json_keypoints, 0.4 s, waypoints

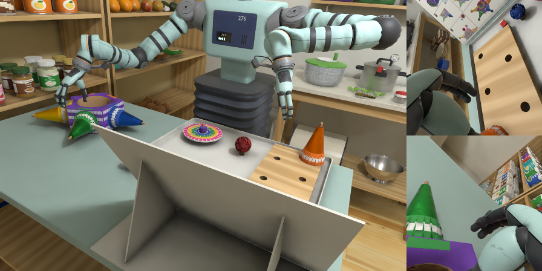R 596 -342 112, 0 0 -100, 99 -13 0, 65, tips 12 0 104, 18 78 106, 3 78 105. L 362 318 179, -20 16 -97, -87 -48 10, 65, tips 13 -1 104, 18 -78 106, 3 -78 105. Base. Camera 1159 483 470, -78 -43 -45, -50 86 6
{"right": {"points": [595.6, -341.8, 232.5, 553.3, -336.4, 112.5, 637.9, -347.8, 112.5], "thumb": [12.4, 0.3, 104.5], "index": [18.1, 78.1, 105.6], "middle": [3.0, 78.3, 105.4]}, "left": {"points": [385.6, 298.6, 295.0, 325.1, 297.3, 183.0, 399.1, 338.2, 174.8], "thumb": [12.7, -0.5, 104.4], "index": [17.5, -78.2, 105.6], "middle": [3.3, -78.0, 105.1]}, "base": [0.0, 0.0, 0.000]}

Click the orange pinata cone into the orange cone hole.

{"right": {"points": [595.4, -342.4, 232.0, 553.6, -336.8, 111.9, 638.0, -348.0, 112.2], "thumb": [12.5, 1.2, 104.3], "middle": [3.0, 78.5, 105.6]}, "left": {"points": [368.0, 355.0, 294.2, 301.7, 382.0, 188.8, 375.8, 424.2, 187.6], "thumb": [12.0, -1.0, 104.3], "index": [17.5, -77.9, 105.5], "middle": [3.3, -77.7, 105.1]}}
